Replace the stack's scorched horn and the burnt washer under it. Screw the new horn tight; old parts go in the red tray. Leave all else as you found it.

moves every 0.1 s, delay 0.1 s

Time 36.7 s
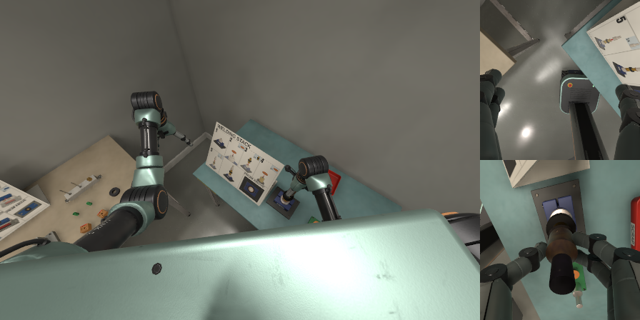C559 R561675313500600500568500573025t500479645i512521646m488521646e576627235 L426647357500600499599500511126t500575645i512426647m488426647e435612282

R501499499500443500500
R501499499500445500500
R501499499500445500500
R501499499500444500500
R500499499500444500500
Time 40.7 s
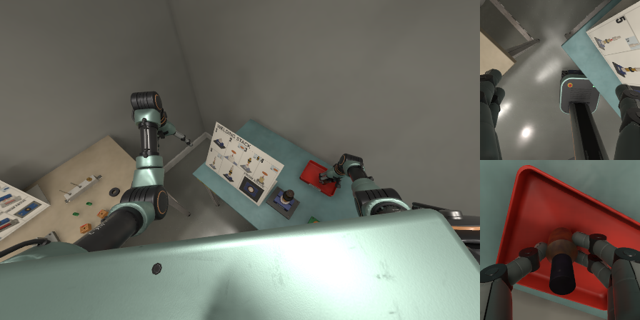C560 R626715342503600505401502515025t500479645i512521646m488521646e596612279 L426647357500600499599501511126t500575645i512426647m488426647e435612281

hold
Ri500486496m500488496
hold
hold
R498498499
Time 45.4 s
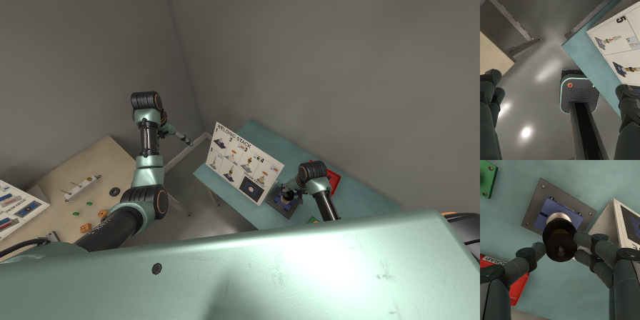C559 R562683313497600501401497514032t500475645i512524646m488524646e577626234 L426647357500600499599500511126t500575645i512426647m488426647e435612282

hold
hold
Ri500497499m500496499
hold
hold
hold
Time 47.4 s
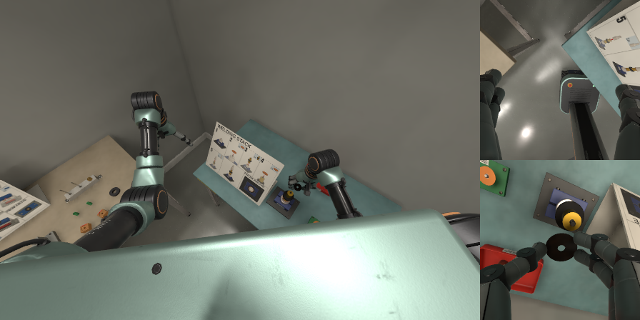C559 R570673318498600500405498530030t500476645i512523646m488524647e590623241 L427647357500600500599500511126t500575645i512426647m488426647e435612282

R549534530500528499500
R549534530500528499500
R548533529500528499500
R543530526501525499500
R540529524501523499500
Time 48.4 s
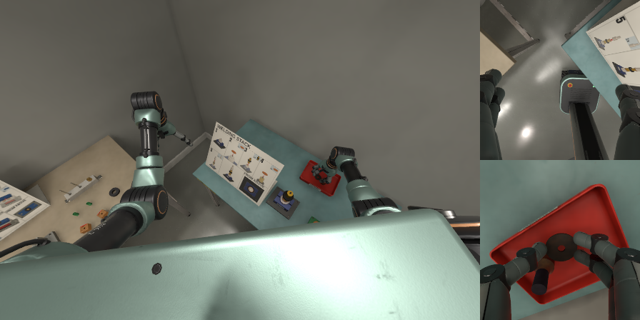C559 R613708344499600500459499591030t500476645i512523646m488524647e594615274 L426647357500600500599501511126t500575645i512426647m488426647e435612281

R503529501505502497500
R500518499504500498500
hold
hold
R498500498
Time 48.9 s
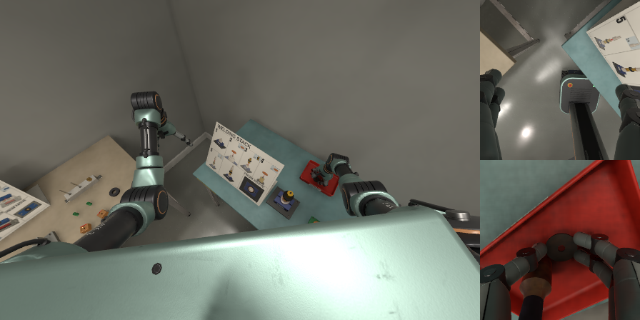C559 R616720346503600506464495593030t500476645i512523646m488524647e589612284 L426647357500600500599500511126t500575645i512426647m488426647e435612281

Rt500503499i500498500m500497499
R498499498t500501500i500499500m500499500
Rt500499500i500501500m500501500
R499497498t500497500i500502500m500502500
R499495498t500496500i500503500m500503500
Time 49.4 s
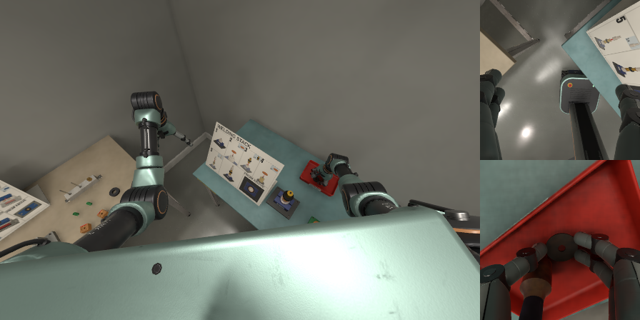C559 R615720346503600506463495593031t500476645i512524647m488525647e589613284 L426647357500600499599500511126t500575645i512426647m488426647e435612281

R500490499t500495500i500504500m500504500
R500484498t500489500i500511500m500511500
R498476493500501500500
R497469487499502500500
R494470478498502501500
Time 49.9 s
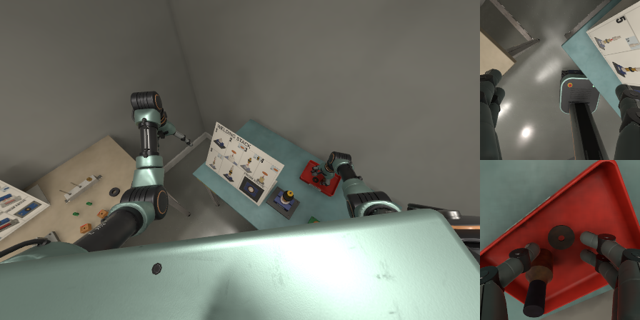C560 R615713345503600506464496593050t500466645i512533647m488534647e593616274 L426647357500600499599500511126t500575645i512426647m488426647e435612281

R490481459498504501500t500498500m500501500
R485492441498506502500
R483497433498506502500
R483498432498507502500
R483498434498507502500
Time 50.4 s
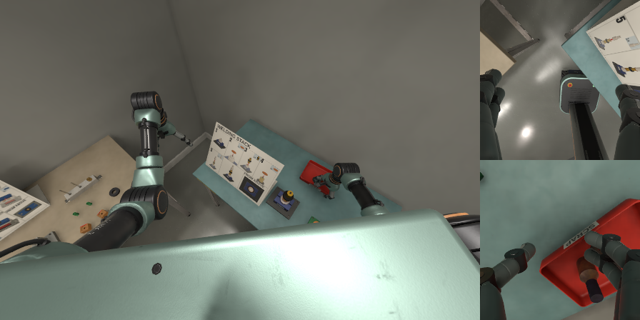C559 R609705321502600502472498596057t500462645i512536647m488537647e604615246 L426647357500600499599500511126t500575645i512426647m488426647e435612281

R484498433498507501500
R484499436499507501500
R485503441499506501500
R489513459500504501500
R494519478
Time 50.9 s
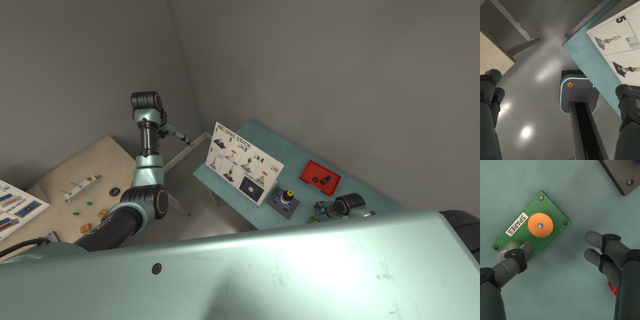C559 R600705287500600500484500599057t500462645i512536647m488537647e612604221 L426647357500600499599500511126t500575645i512426647m488426647e435612282

R497512491
hold
hold
hold
R500510499501500500500t500506500i500494500m500494500
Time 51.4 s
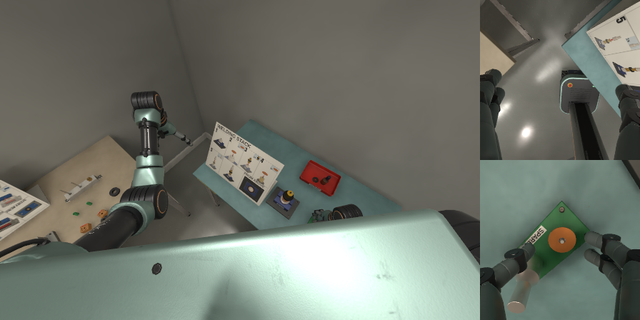C559 R598710281500600500486500599057t500462645i512536647m488537647e608605217 L426647358500600499599500511126t500575645i512426647m488426647e435612282

R499519500503500500500t500512500i500488500m500488500
R498513500t500512500i500488500m500488500
Rt500511500i500489500m500488500
Rt500503499i500497499m500497499
Rt500499500i500497500m500496500
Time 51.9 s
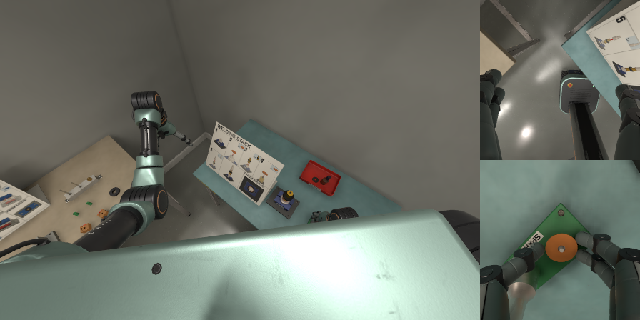C559 R598715282500600503486497599033t500474645i512525647m488525647e604609217 L426647358500600499599500511126t500575645i512426647m488426647e435612282

R500500499t500502500m500497499
Rt500505499i500496499m500495499
Ri500497499
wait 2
R499496500
R499491500
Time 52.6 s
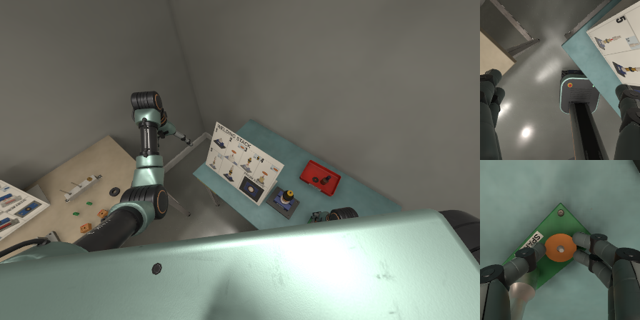C559 R598716282500600503486497599031t500475645i512522646m488523647e604609217 L426647358500600499599500511126t500575645i512426647m488426647e435612282

R500486500
R498480500
R491471506
R482464513
R473460522499500500500
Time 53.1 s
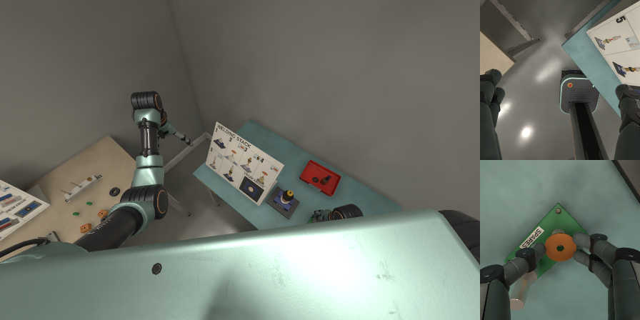C559 R597707283500600503486497599030t500475645i512522646m488523647e609604216 L426647358500600499599500511126t500575645i512426647m488426647e435612282

R466458528
R463458530498500500500
R461457530
R461457529
R463460529499500500500
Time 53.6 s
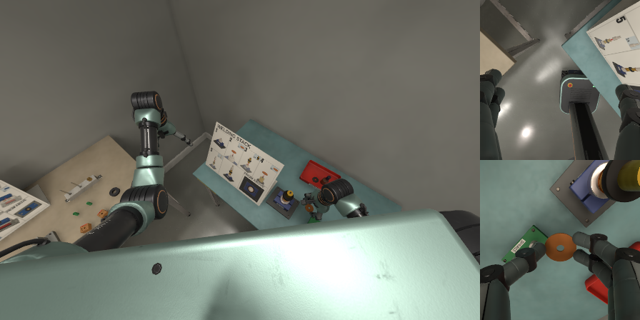C559 R579684298500600501486499599030t500475645i512522646m488523647e604611223 L426647358500600499599501511126t500575645i512426647m488426647e435612282

R463472530
R464488528
R476508517
R490521506
R499517500
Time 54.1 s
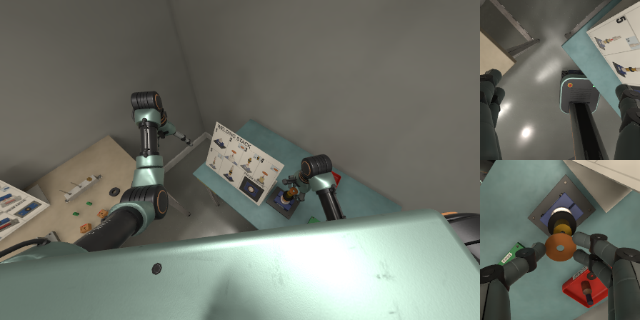C559 R562674312500600500486500599030t500475645i512522646m488523647e578626235 L427647357500600499599500511126t500575645i512426647m488426647e435612281

hold
hold
hold
R499500499
R500501499
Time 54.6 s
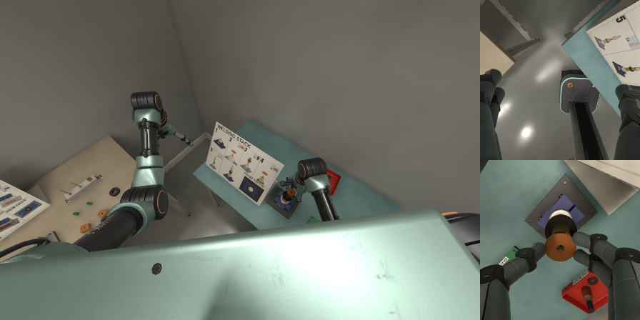C559 R561679313500600500486500599030t500475645i512522646m488523647e575627235 L426647357500600500599500511126t500575645i512426647m488426647e435612282

hold
R501500499
R500500499
hold
hold
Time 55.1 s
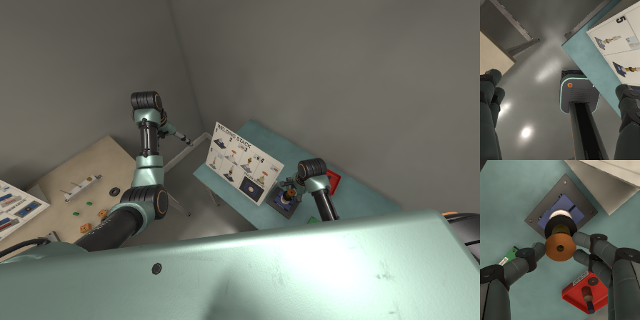C559 R561679313500600500486500599030t500475645i512522646m488523647e575627235 L426647357500600500599500511126t500575645i512426647m488426647e435612282

hold
R499499499
hold
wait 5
R500500500
R500501500
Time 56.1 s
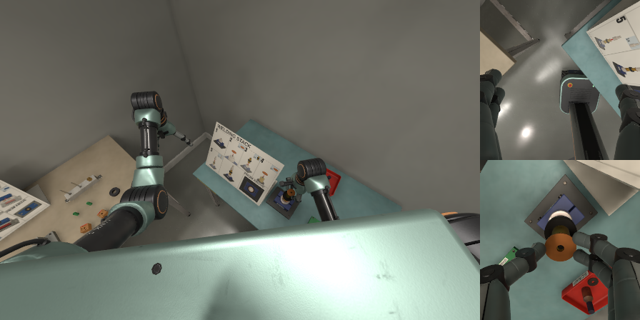C559 R561679313500600500486500599030t500475645i512522646m488523647e575627235 L426647357500600499599500511126t500575645i512426647m488426647e435612282

R499501499
hold
R500500499500500499500
hold
hold
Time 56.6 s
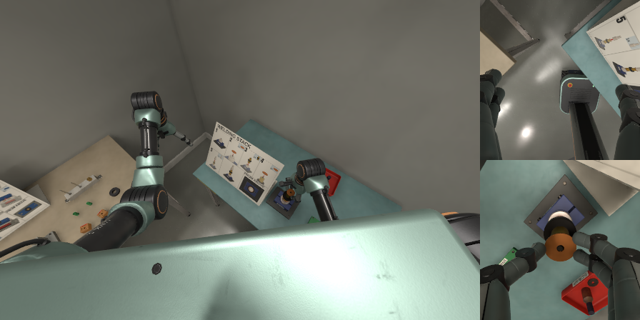C559 R561680313500600500486500599030t500475645i512522646m488523647e574627235 L426647357500600499599500511126t500575645i512426647m488426647e435612282

R500501499
R500503499
R500504498
R500504498
R500502499
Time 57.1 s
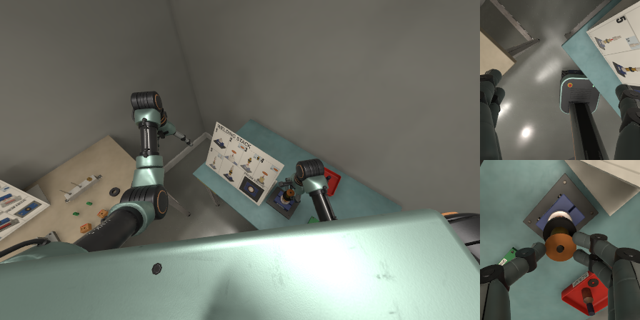C559 R561681313501600500486500599030t500475645i512522646m488523647e574627235 L426647357500600499599500511126t500575645i512426647m488426647e435612282

hold
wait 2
Rt500502500i500499500m500498500
R500498499t500499500i500499500m500499500
R500497499t500498500i500502500m500502500
R500495499t500497500i500503500m500503500
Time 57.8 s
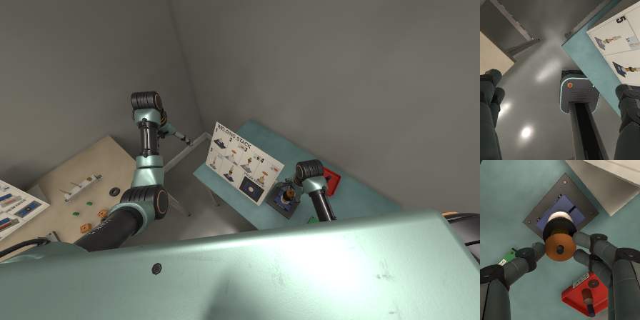C559 R561682313501600500486500599031t500474645i512522646m488523647e574627235 L426647357500600499599500511126t500575645i512426647m488426647e435612282

R500491499t500497500i500505500m500505500
R501486498t500492500i500510500m500510500
R508477493t500487500i500515500m500514500
R518473485
R532491473
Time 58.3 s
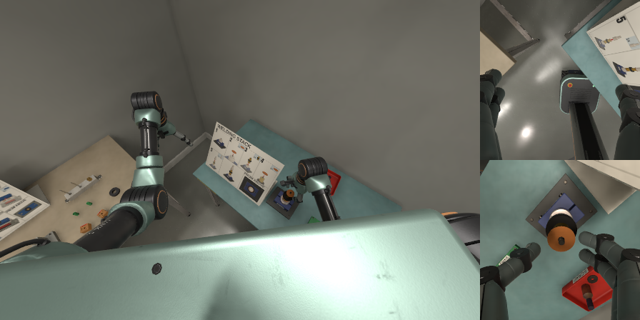C559 R563675312501600500486500599049t500466645i512532647m488532647e578626234 L427647357500600499599500511126t500575645i512426647m488426647e435612282

R543514463
R549525459
R549526460
R547525461
R546524461
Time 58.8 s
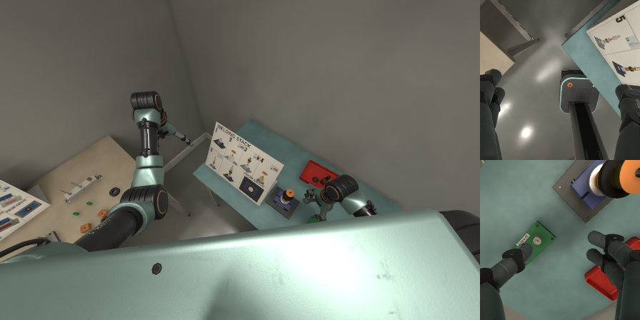C559 R584681294501600500486500599063t500459645i512540646m488539647e614602224 L426647357500600500599500511126t500575645i512426647m488426647e434612282

R547525460
R545523462
R537519468
R527513477
R513506488
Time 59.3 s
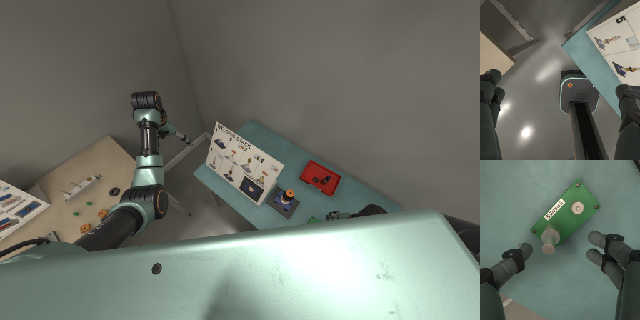C559 R608694274500600500486500599063t500459645i512540646m488539647e631578224 L426647357500600499599500511126t500575645i512426647m488426647e435612282

R503501496500500500500
R499499499
hold
R500501499t500504500i500496500m500496499
R499510499t500512500i500488500m500488499
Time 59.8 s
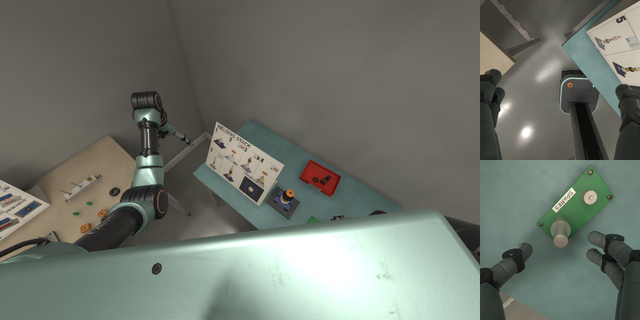C559 R612696271500600500486500599063t500459645i512540646m488539647e631576224 L426647358500600499599500511126t500575645i512426647m488426647e435612282

R498521499t500512500m500488500
R498529498t500512500i500488500m500488500
R498531498t500512500i500488500m500488500
R498527499t500505500i500495500m500496500
R499521500t500507498i500494499m500494499
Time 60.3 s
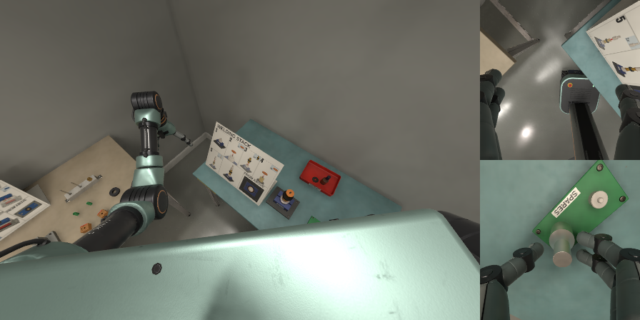C559 R612708271500600500486500599034t500474645i512525647m488525646e620592217 L426647358500600500599500511126t500575645i512426647m488426647e435612282

R499511499t500511496i500492497m500491497
Rt500512496i500492497
Rt500512497i500492498m500490498
Rt500512496i500492498
Rt500513496i500491498m500489497
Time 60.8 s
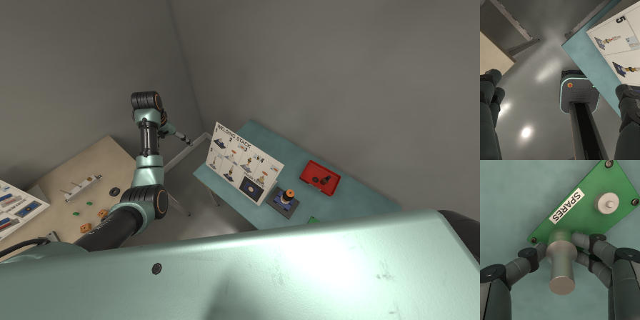C559 R612714271500600500486500599026t500479645i512521646m488522646e614598216 L426647358500600500599500511126t500575645i512426647m488426647e435612282

Ri500490497m500488496
Rt500514495m500487496
hold
Rt500516494i500489497m500486496
hold
Rt500517493i500488496m500485495
hold
Rt500519493i500487496m500484495
R499497499t500520492i500486495m500483494
R499494499
R500488500t500521491i500484494m500482493
R499482501500498500500
R492475505500488500500t500522490i500483494m500480493
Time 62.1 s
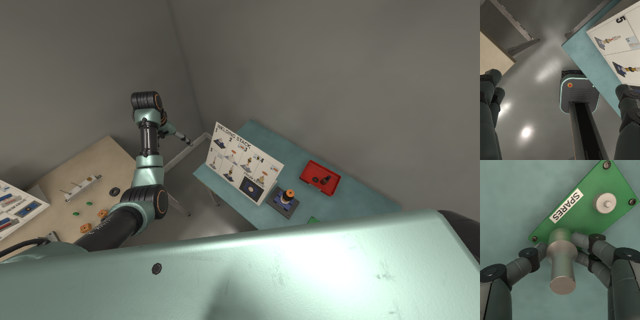C559 R612712271500600500486500599025t500479644i512520646m488522646e616596216 L426647358500600499599501511126t500575645i512426647m488426647e435612282

R484470511500476500500
R476471518500463500500t500524489i500482493m500479492
R472474522500454500500
R470476524500451500500
R469476524500450500500
